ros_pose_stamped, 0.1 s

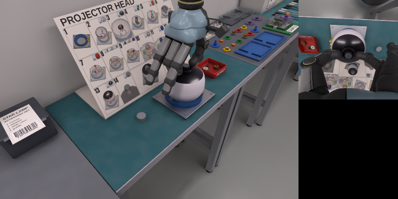R 554 -381 112, -1 -1 -100, 14 99 -1, 38, tips 0 -32 158, 30 114 165, 0 30 160, -30 115 165. Camera 313 72 439, 49 -57 -66, -78 -62 -4
pose: {position: {x: 0.5538, y: -0.3805, z: 0.1118}, orientation: {x: -0.072, y: -0.997, z: 0.006, w: 0.005}}
gripper: {position: 0.0383}
thumb: {thumb_x: 0.0000, thumb_y: -0.0316, thumb_z: 0.1580}
index: {index_x: 0.0303, index_y: 0.1144, index_z: 0.1649}
middle: {middle_x: 0.0000, middle_y: 0.0300, middle_z: 0.1598}
ring: {ring_x: -0.0303, ring_y: 0.1152, ring_z: 0.1648}

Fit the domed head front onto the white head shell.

pose: {position: {x: 0.5569, y: -0.3718, z: 0.1336}, orientation: {x: -0.072, y: -0.997, z: 0.007, w: 0.004}}
gripper: {position: 0.0167}
thumb: {thumb_x: 0.0000, thumb_y: -0.0226, thumb_z: 0.1540}
index: {index_x: 0.0303, index_y: 0.1074, index_z: 0.1699}
middle: {middle_x: 0.0000, middle_y: 0.0160, middle_z: 0.1538}
ring: {ring_x: -0.0303, ring_y: 0.1102, ring_z: 0.1688}
